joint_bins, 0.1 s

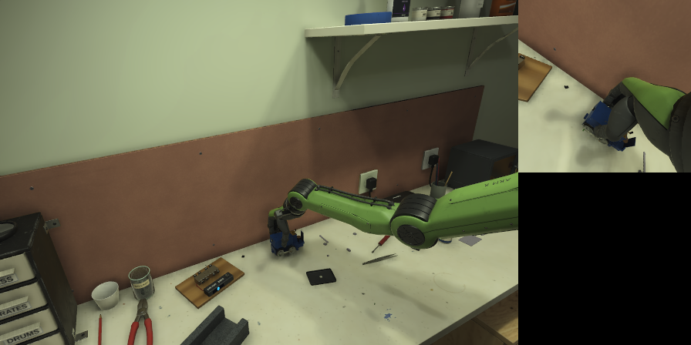R joints 45 19 44 -57 25, 689 -392 58, 0 3 -100, 83 -56 -1, 33, tips 16 20 124, 21 69 125, 4 68 125, -12 66 121. Torso joints 742. Camera 346 354 652, 43 -81 -40, -89 -45 -6

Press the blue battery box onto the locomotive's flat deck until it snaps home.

128 128 128 129 129 47 128 128 128 128 128 128 128 128 128 128 128 128 128
